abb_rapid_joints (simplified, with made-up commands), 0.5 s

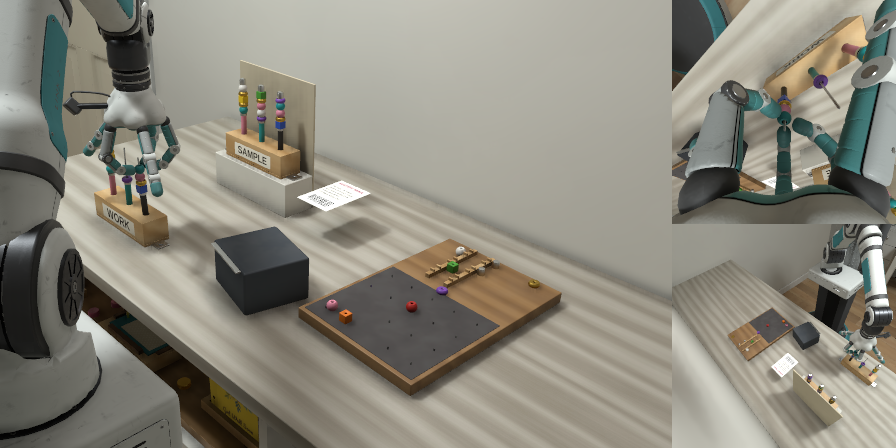R joints -49 36 83 0 61 49, 463 464 129, 0 0 -100, 100 0 0, 21, tips 0 -19 133, 111 -36 131, 11 15 133, -11 15 133, -112 -36 130. Torso joints 615. Base. Camera -111 -565 622, 64 62 -46, 71 -70 3
MoveAbsJ [-49.0,35.9,83.2,0.0,60.6,49.1], v10, fine, tool0;
g_MoveTo 21.0;
Set_thumb [0.0,-18.6,132.8];
Set_index [111.3,-36.1,130.7];
Set_middle [10.6,14.9,132.5];
Set_ring [-11.0,15.0,132.6];
Set_little [-111.6,-36.5,130.1];
Set_torso [614.5];
Set_base [0.0,0.0,0.0];

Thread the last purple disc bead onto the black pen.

MoveAbsJ [-44.5,29.8,85.8,0.0,64.1,50.7], v150, fine, tool0;
Set_thumb [0.0,-18.8,132.9];
Set_index [113.0,-36.6,129.3];
Set_middle [10.9,14.4,132.5];
Set_ring [-11.3,15.2,132.8];
Set_little [-112.7,-36.6,129.2];
Set_base [0.0,0.1,0.0];
